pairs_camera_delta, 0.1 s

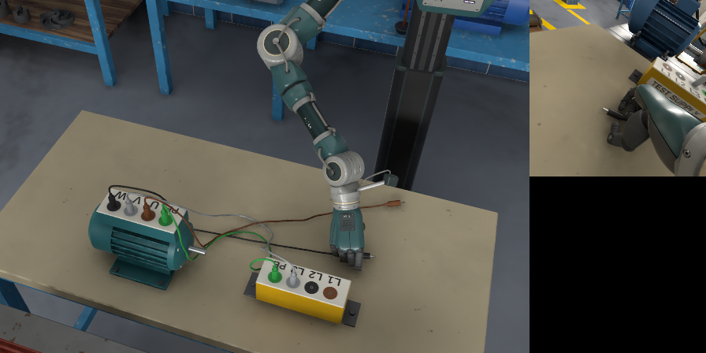R 219 190 1398, 22 67 71, -12 74 -66, 14, tips 17 26 106, 17 67 107, 6 43 74, -10 40 66, -21 39 59. Base. Camera 1163, 0 -67 -75

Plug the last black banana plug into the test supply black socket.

position x=+0 y=+2 z=+3 rotation rx=+0.1 ry=+0.0 rz=+0.1 grip=-7 thumb thumb_x=+0 thumb_y=+5 thumb_z=+0 index index_x=+0 index_y=-5 index_z=+0 middle middle_x=+0 middle_y=+0 middle_z=+0 ring ring_x=+0 ring_y=+0 ring_z=+0 little little_x=+0 little_y=+0 little_z=+0 | base forward=+0 left=+0 turn_left=+0.0
